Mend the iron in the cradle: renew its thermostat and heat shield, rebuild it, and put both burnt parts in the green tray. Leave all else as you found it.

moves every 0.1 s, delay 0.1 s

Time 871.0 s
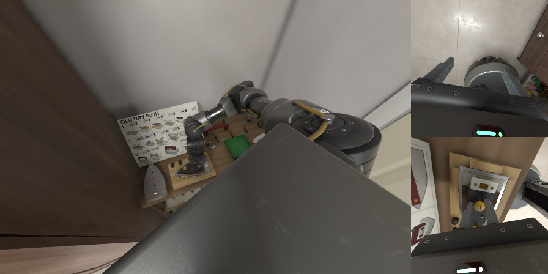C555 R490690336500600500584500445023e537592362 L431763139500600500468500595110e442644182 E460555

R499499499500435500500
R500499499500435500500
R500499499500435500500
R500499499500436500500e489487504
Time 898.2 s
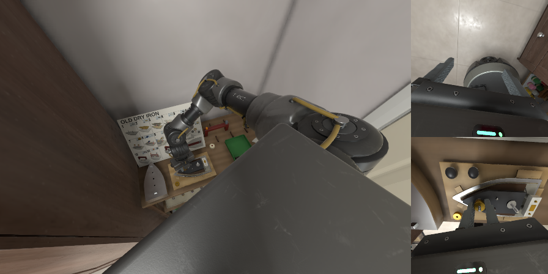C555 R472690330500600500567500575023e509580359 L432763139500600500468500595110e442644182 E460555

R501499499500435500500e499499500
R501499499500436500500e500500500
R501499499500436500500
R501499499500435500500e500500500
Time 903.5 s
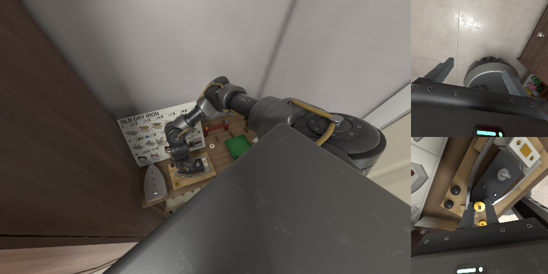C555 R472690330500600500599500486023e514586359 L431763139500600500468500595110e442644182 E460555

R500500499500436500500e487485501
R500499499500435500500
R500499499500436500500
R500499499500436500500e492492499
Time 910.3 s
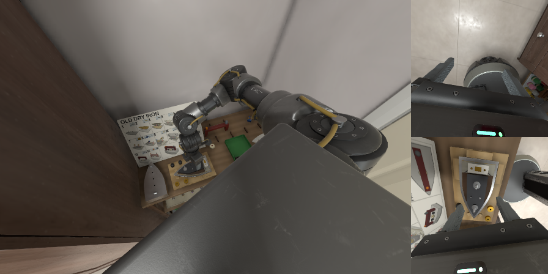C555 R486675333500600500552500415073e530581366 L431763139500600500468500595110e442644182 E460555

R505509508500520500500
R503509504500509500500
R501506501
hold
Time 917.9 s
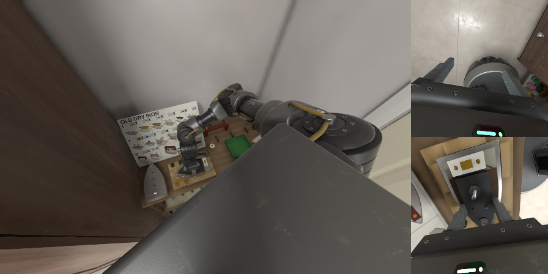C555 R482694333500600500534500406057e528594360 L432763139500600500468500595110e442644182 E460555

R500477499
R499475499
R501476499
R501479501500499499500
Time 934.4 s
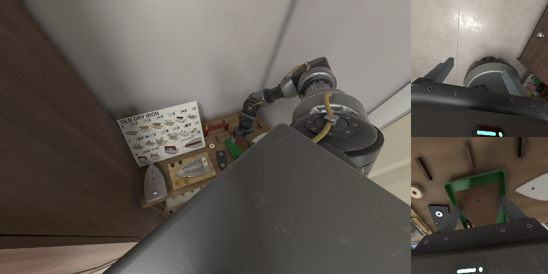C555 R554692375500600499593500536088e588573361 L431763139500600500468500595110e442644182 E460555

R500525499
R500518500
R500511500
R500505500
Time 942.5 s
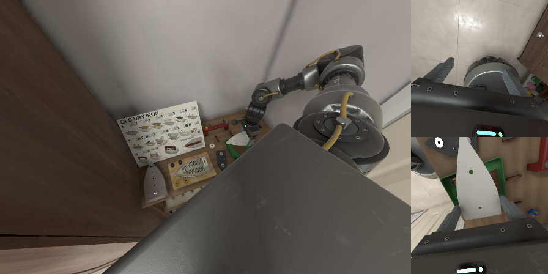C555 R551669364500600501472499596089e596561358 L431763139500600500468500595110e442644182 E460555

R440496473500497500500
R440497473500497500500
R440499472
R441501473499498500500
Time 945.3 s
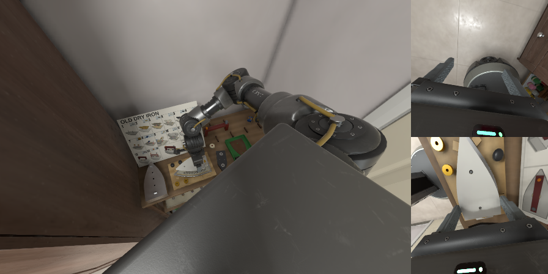C555 R488684335500600500466500594089e532584365 L431763139500600500468500595110e442644182 E460555

R500506499
R500506499
R500506500
R500506501
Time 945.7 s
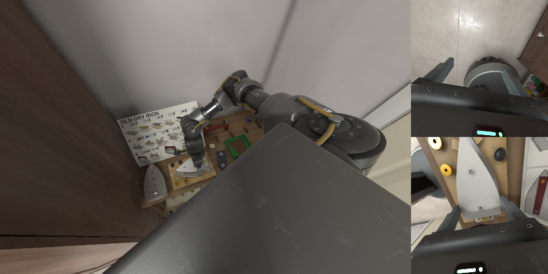C555 R488687335500600500465500594089e531585364 L431763139500600500468500595110e442644182 E460555

R500506500
R500506500
R500506500
R500506500
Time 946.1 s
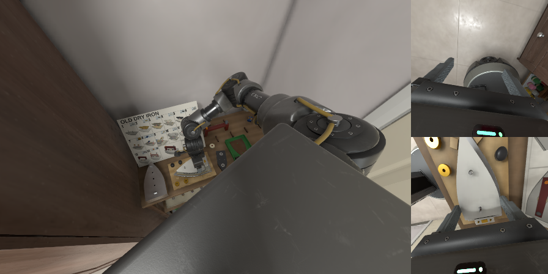C555 R488689335500600500465500594089e531587364 L432763139500600500468500595110e442644182 E460555

R500506500
R500506500
R500506500
R500506500
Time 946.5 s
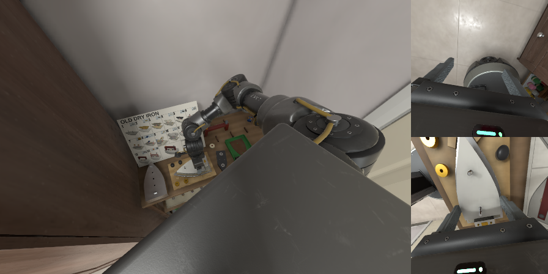C555 R488692335500600500465500594089e531588363 L431763139500600500468500595110e442644182 E460555

R500506500
R500506500
R500506500
R500506500
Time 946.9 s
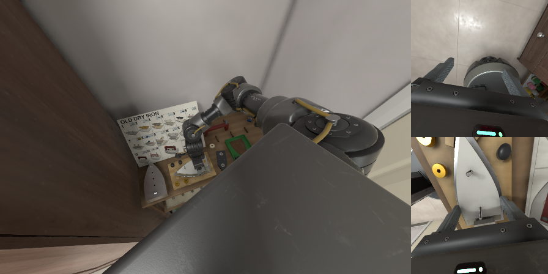C555 R488694335500600500465500594089e531590362 L431763139500600500468500595110e442644182 E460555

R500506500
R500506499
R500506500
R500500500
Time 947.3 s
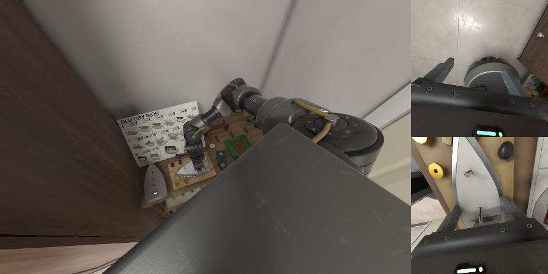C555 R488696335500600500465500594089e531591362 L431763139500600500468500595110e442644182 E460555

hold
hold
hold
hold
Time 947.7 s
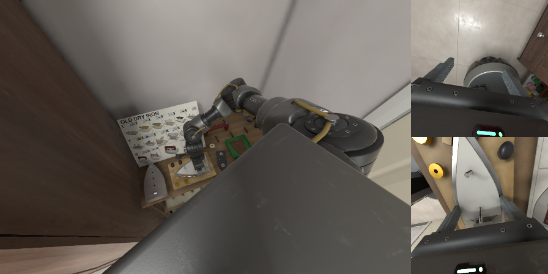C555 R488696335500600500465500594089e531591362 L432763139500600500468500595110e442644182 E460555

hold
R500500500500500500511
hold
hold
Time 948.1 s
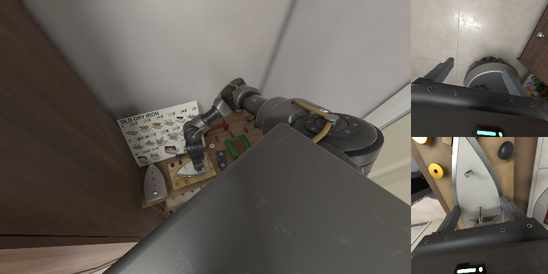C555 R488696335500600500465500594098e531591362 L432763139500600500468500595110e442644182 E460555

hold
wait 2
R500492500
R500483500
R500474500
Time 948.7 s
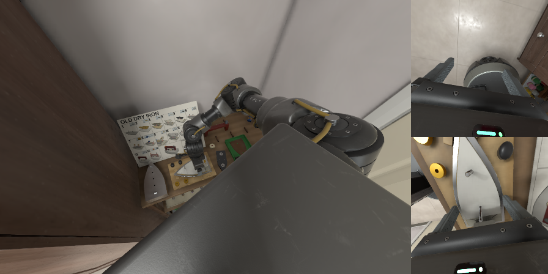C555 R488693335500600500465500594100e532589363 L432763139500600500468500595110e442644182 E460555

R501470500500501500474
R503472501500502499500
R506475503500506499500
R514482507500517500500
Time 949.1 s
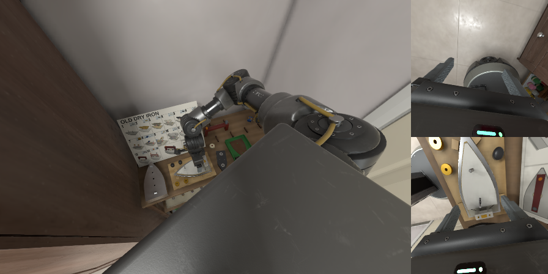C555 R489682336500600500468500595078e533583366 L432763139500600500468500595110e442644182 E460555

R523486512500530500500
R533491516500541500500
R538493519500547500500
R542497521500549500500
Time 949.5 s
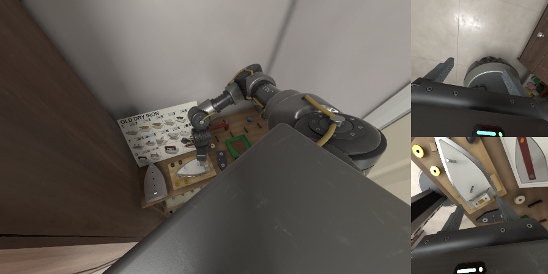C555 R500678341500600500517500598074e547580368 L431763139500600500468500595110e442644182 E460555

R541500521500549500500e548493499
R538503519500549500500e544493497
R535505518500549500500
R531507516500549500500
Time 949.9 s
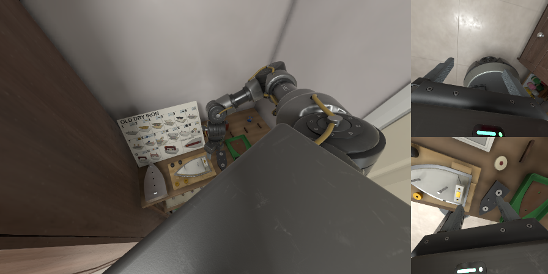C555 R516679349500600500575500566074e565578367 L431763139500600500468500595110e442644182 E460555

R526509513500547500500
R521511510500541500500
R515512508500532500500
R508512505500519500500
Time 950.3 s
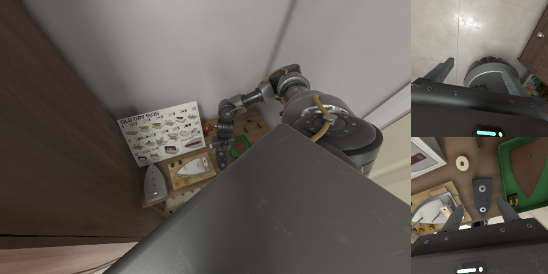C555 R524683354500600500599500515074e574579364 L431763139500600500468500595110e442644182 E460555

R504511502500508500500
hold
R501503500
hold
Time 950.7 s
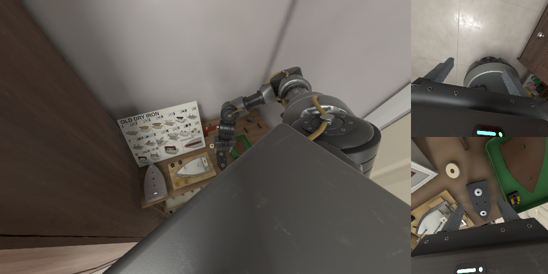C555 R526686354500600500600500508074e575581363 L431763139500600500468500595110e442644182 E460555

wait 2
R499505493
R500511487
R500520483
R501526485e492516496
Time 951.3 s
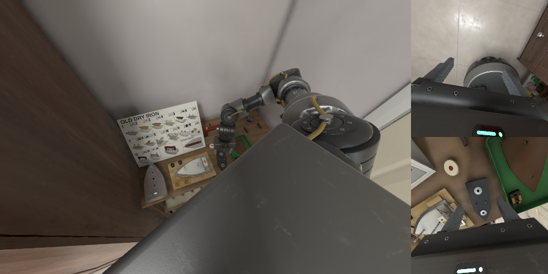C555 R525689351500600500600500508074e574584362 L431763139500600500468500595110e442644182 E460555

R501529491e491516496
R501527496
R500521499
R500514499
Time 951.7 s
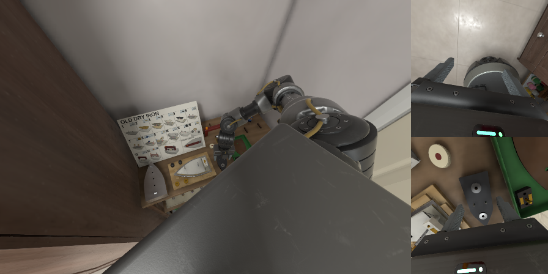C555 R526699348500600500600500508074e571590361 L432763139500600500468500595110e442644182 E460555

R500507500
hold
R500500500
R500499500500500500472
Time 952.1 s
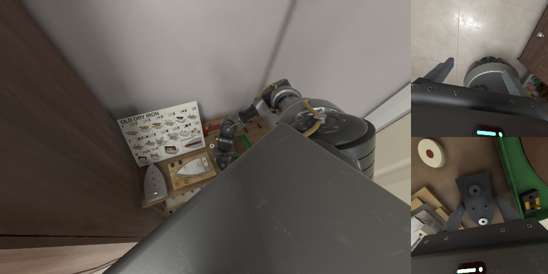C555 R526702348500600500600500508074e571591360 L431763139500600500468500595110e442644182 E460555

hold
hold
hold
hold
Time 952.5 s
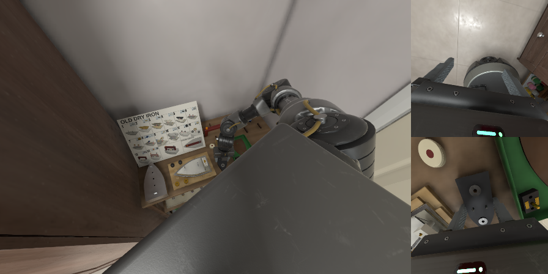C555 R526702348500600500600500508057e571591360 L431763139500600500468500595110e442644182 E460555

hold
R500494500
R499488500
R498480500500501500500
R496475499500502500500
R493471498500507500500
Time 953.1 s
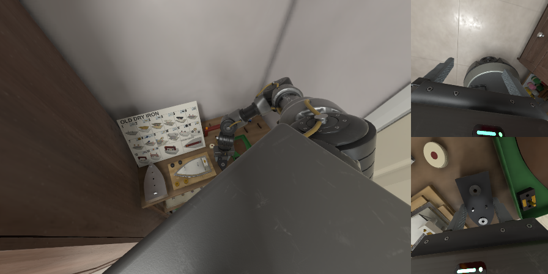C555 R525697347500600500600500508057e572587361 L431763139500600500468500595110e442644182 E460555

R490471497500512500500
R486472495500517500500
R482474493500519500500
R478476492500519500500
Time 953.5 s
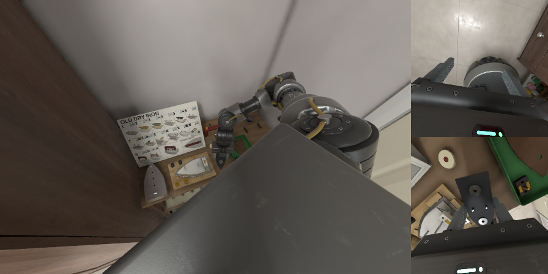C555 R521687346500600500599500490057e570584363 L431763139500600500468500595110e442644182 E460555

R475478492500520500500
R473481491500520500500
R472484491500520500500e470498506
R471486490500519500500
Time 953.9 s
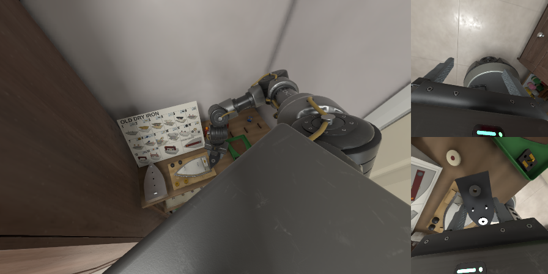C555 R512679343500600500593500463057e561584365 L431763139500600500468500595110e442644182 E460555

R471488490500520500500
R470490489500520500500e463495504
R470492489500520500500e461493503
R471493490500520500500e462492502
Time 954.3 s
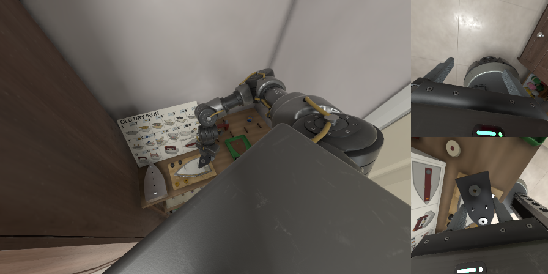C555 R500675339500600500580500440057e547582367 L431763139500600500468500595110e442644182 E460555

R473495490500520500500e465493500
R475497492500519500500e469497498
R477499493500520500500e474500497
R480502493500520500500
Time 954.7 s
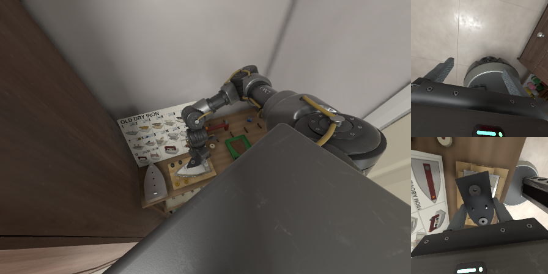C555 R490674336500600500561500421057e535582366 L432763139500600500468500595110e442644182 E460555

R482503494500519500500
R485505494500516500500
R489506495500513500500
R494509497
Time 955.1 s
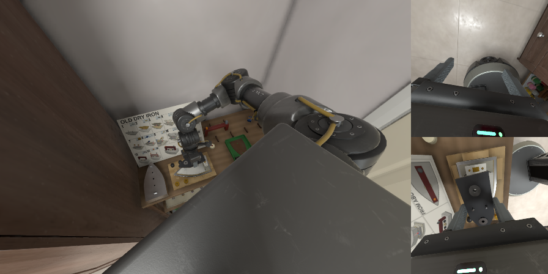C555 R483677333500600500539500408057e529585364 L432763139500600500468500595110e442644182 E460555

R497510498500503501500
R499510500
R500507500500500500500
hold
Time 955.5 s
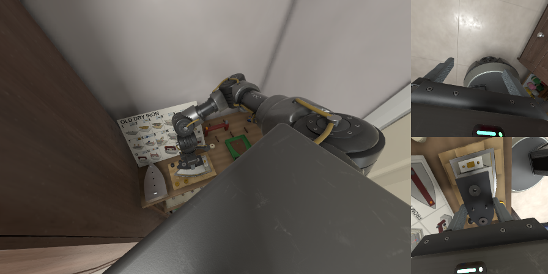C555 R481681333500600500535500406057e528588363 L431763139500600500468500595110e442644182 E460555

hold
hold
hold
hold
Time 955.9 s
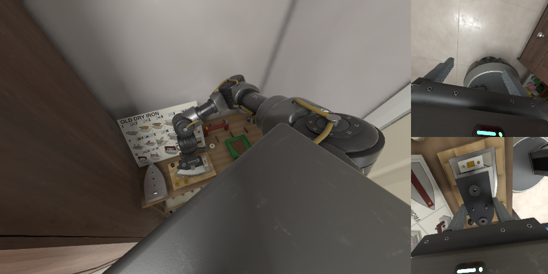C555 R481682333500600500535500406057e528588363 L432763139500600500468500595110e442644182 E460555

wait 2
R500499499
R500500498500501500500
R501501498
R501502499
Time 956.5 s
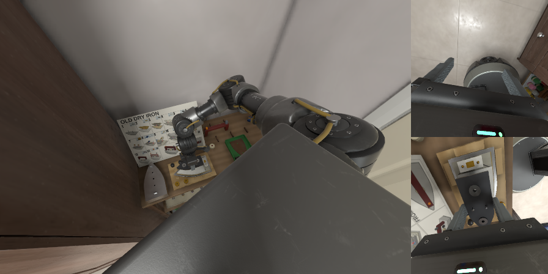C555 R482682333500600500534500406057e528588362 L432763139500600500468500595110e442644182 E460555

R501504500
R500504500
R500504499
R499504499
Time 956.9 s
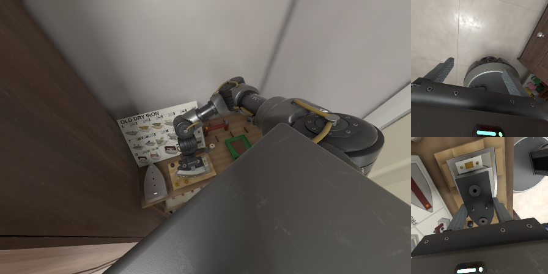C555 R482685333500600500534500406057e528590362 L432763139500600500468500595110e442644182 E460555

R500504499
R500504500
R500504500
R500504500
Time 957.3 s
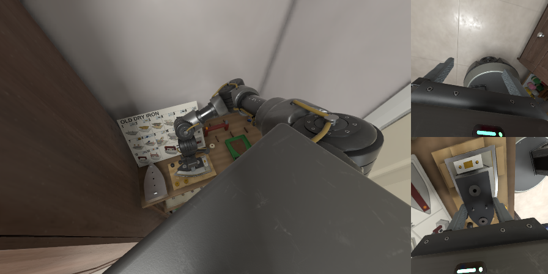C555 R482687333500600500534500406057e529591361 L432763139500600500468500595110e442644182 E460555

R500504499
R500504499
R500504500
R500503500
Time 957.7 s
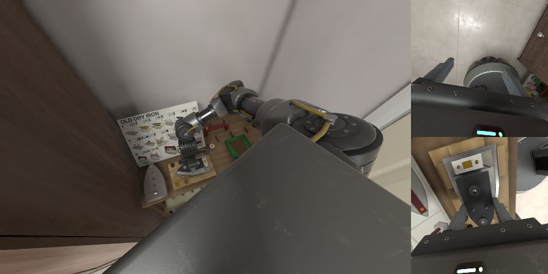C555 R482689333500600500535500406057e529593360 L432763139500600500468500595110e442644182 E460555

R500504500
R500504499
R500504499
R500504500
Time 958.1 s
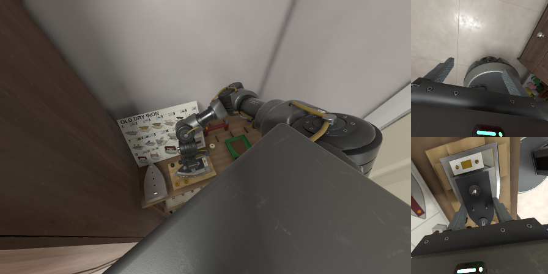C555 R482692332500600500534500406057e529594360 L432763139500600500468500595110e442644182 E460555

R500504500
R501504500
R500503500
R500504500
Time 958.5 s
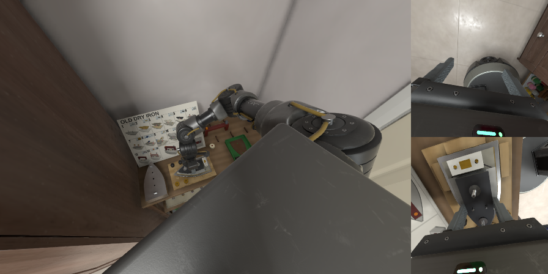C555 R482694333500600500534500406057e529595359 L432763139500600500468500595110e442644182 E460555

R500504500
R501504499
R501504499
R500498500
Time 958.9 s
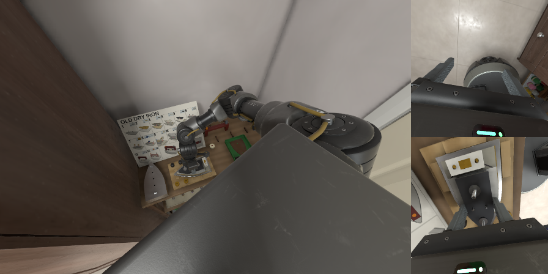C555 R481695333500600500534500406057e528596359 L431763139500600500468500595110e442644182 E460555

hold
hold
hold
hold
